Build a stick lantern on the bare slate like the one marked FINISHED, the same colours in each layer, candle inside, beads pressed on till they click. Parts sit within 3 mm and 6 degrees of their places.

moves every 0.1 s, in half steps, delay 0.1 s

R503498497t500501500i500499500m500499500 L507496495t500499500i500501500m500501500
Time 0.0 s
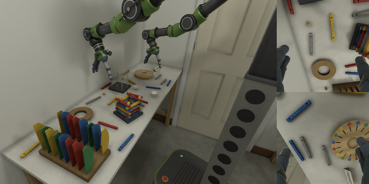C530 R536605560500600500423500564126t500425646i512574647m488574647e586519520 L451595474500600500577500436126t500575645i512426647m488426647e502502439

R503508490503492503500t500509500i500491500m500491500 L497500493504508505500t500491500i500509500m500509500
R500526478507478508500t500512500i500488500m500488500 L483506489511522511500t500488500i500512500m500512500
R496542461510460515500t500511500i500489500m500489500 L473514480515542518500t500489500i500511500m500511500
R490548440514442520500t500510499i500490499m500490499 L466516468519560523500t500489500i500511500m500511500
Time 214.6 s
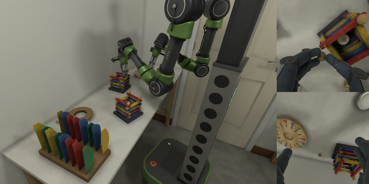C530 R531598537476595518482514403125t500428645i512571646m488570646e615591511 L482608509506600503463500593009t500514646i512488647m488487647e537590434

hold
hold
L494498500
L485500501
L479500501
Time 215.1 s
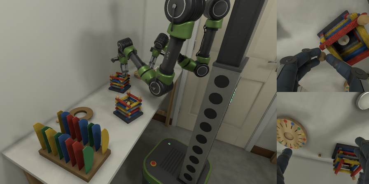C530 R531598537476595518482514403125t500428645i512571646m488570646e615591511 L481609509506600503463500593009t500514646i512488647m488487647e537590434

L481504500
L487506500
L494508500
L498510501
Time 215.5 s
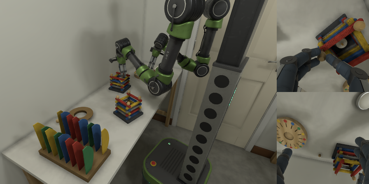C530 R531598537476595518482514403125t500428645i512571646m488570646e615591511 L478610509507600503463500593009t500514646i512488647m488487647e536590435

L500512500
L502516499
L502516499
L502512499
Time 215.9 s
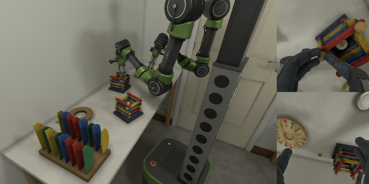C530 R531598537476595518482514403125t500428645i512571646m488570646e615591511 L478612510507600503463500593009t500514646i512488647m488487647e536590435

hold
hold
hold
hold
Lt500498499i500501499m500502499
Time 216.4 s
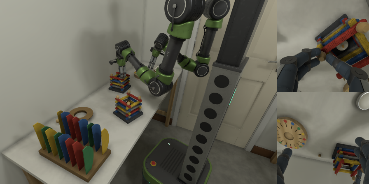C530 R531598537476595518482514403125t500428645i512571646m488570646e615591511 L478613510506600503463500593009t500514646i512488647m488487647e537590435

Lt500499500i500501500m500501500
Lt500502500i500498500m500499500
Lt500503500i500497500m500497500
Lt500504500i500496500m500496500
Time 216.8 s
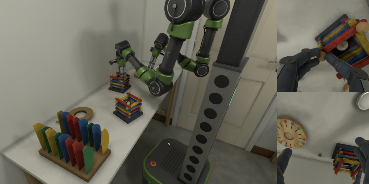C530 R531598537476595518482514403125t500428645i512571646m488570646e615591511 L478613510506600503463500593012t500515646i512487647m488486647e537590435

Lt500505500i500494500m500494500
Li500496500
Lt500502500
Lm500499499
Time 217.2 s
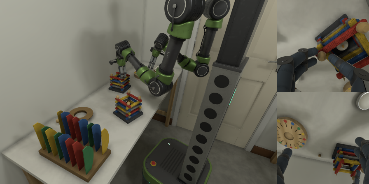C530 R531598537476595518482514403125t500428645i512571646m488570646e615591511 L478613510506600503463500593022t500520646i512481647m488480647e537590435

Lm500500499
L502492499501500502500
L502480499498500505500
L504470494497500510500
L507466489495500510500
L512474479497500510500
